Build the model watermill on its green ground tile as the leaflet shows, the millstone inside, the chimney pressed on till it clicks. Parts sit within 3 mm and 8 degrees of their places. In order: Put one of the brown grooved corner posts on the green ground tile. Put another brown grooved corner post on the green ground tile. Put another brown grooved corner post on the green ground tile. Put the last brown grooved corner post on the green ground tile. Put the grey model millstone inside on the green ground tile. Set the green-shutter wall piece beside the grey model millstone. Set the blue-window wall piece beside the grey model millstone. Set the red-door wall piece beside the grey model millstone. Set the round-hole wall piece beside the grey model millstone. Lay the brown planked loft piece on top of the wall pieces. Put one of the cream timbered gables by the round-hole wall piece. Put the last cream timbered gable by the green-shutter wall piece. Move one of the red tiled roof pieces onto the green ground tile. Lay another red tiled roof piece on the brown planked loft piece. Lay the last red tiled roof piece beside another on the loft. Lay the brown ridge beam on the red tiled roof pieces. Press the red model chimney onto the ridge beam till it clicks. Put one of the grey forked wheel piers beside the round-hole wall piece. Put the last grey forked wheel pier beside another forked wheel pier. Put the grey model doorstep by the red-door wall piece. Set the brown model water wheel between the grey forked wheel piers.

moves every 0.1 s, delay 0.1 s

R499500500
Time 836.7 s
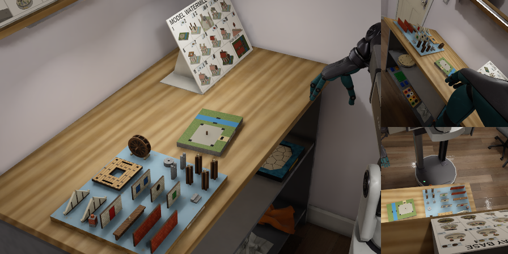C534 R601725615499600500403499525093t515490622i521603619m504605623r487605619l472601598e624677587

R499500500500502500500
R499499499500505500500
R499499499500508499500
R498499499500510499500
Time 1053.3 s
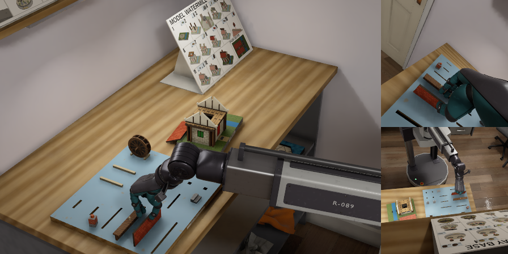C534 R467756529500600499414500551016t515532622i524564623m506563622r492532578l482532571e516709512

R500511500
R499513500
R499511501
R500507501
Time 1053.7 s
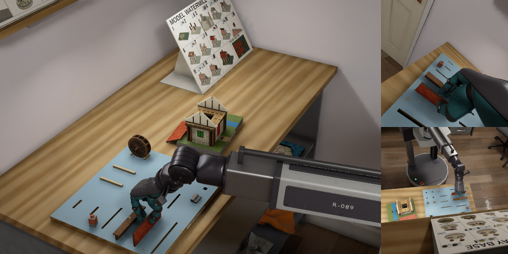C534 R467760529500600499414500551016t515532622i524564623m506563622r492532578l482532571e516712512

hold
hold
Rt500502500m500499500
Rt500505500i500497499m500496500
hold
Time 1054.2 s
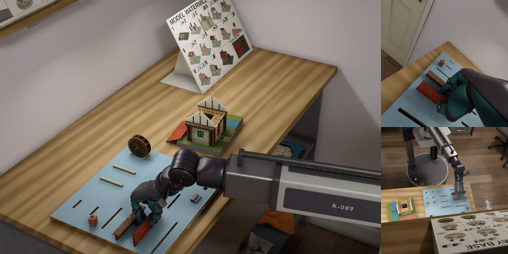C534 R467762529500600499414500551016t515532622i524564623m506563622r492532578l482532571e516713512

Rt500504500i500498500m500496500
Rt500504500m500496500
Rt500504500m500496500
Rt500504500i500498500m500496500
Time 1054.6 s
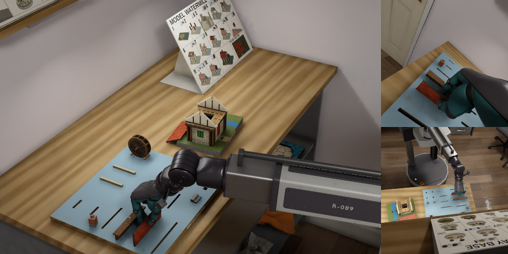C534 R467762529500600499414500551006t515538622i524561623m506558623r492532578l482532571e516713512

Rt500499500m500501500
Ri500498500
Ri500496499
Ri500496499
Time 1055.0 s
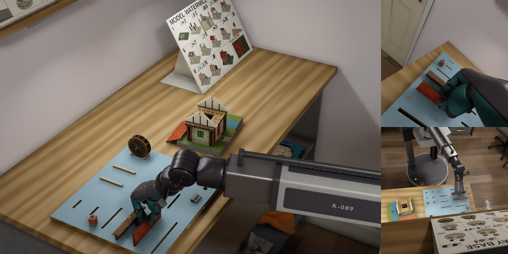C534 R467762529500600499414500551005t515538622i524559622m506558623r492532578l482532571e516713512

Ri500496499
Ri500497499
Ri500497499
Rt501505498i499500500m500499499l501500500
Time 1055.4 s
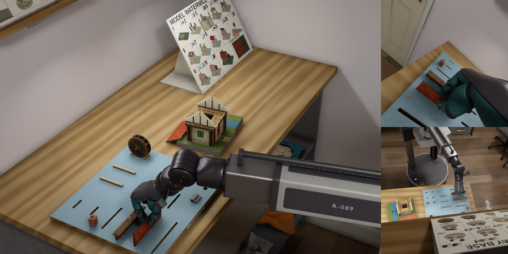C534 R467762529500600499414500551004t515537622i524555621m506558623r492532578l482532571e516713512

Rt501512495i499498499m500495498r500499497l501499497
Rt502518492i498494498m500492496r500499496l502499496
Ri498491497r500499496
Rt502514494r500499496l502500496
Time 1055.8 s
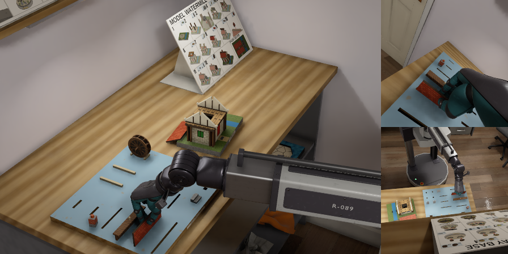C534 R467762529500600499414500551001t515541621i523556621m506556622r492531575l482531568e516713512

R499495500m499493497r500499496l502499496
R499489500r500499496
R500486501r500499496l501499496
R500487501
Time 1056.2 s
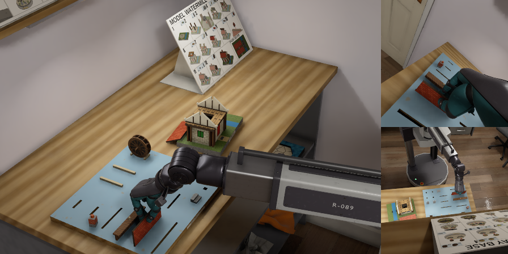C534 R467759529500600499414500551000t515540621i523555621m506556622r492530572l484530563e516711512

R499490501r500499496l500500497
R499494501r500499496l500500498
R500496501
Rr500500496l500501498
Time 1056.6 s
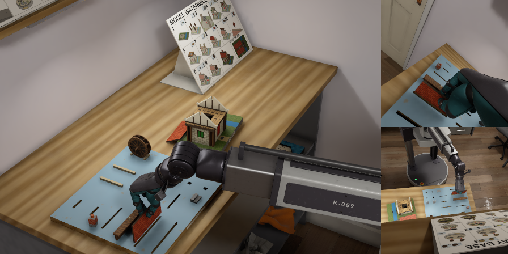C534 R467755529500600500414500551000t515540621i523555621m506556622r492529568l483530559e516708512

hold
hold
Rt501514494r499500497
hold
hold
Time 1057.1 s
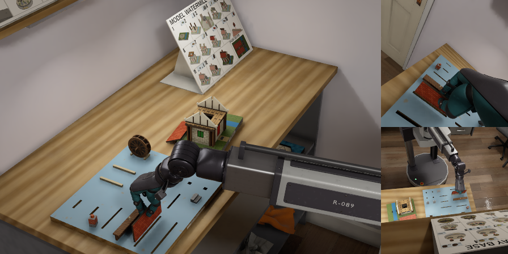C534 R467755529500600499414500551000t515540621i523555621m506556622r492529565l483531557e516707512

R504498507499500500500
R509496515499499499500
R515494525499499498500
R520492534498499497500
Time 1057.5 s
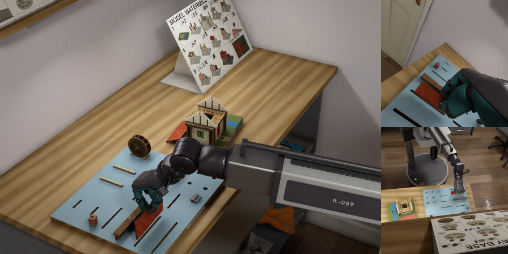C534 R469754532500600499414501551000t515540621i523555621m506556622r492529564l483531557e518706515

R525490540498499497500
R527489544498499496500
R528489546498499496500
R527489547498498496500
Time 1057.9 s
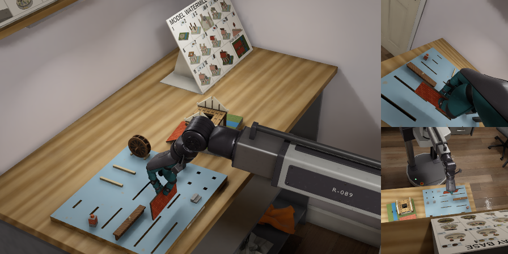C534 R479750547504600496413506549000t514540621i523555621m506556622r492529564l483531557e525702529

R525489546498498496500
R524489546498499496500
R525490547498499496500
R524490548498499496500
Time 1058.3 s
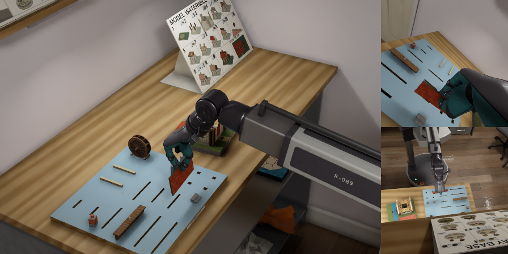C534 R489746564509599493412511547000t514540621i523555621m506556622r492529564l483531557e531697547

R522489548498498496500
R521489548499498496500
R520489549499499496500t501513495l501500500
R518489549498499496500
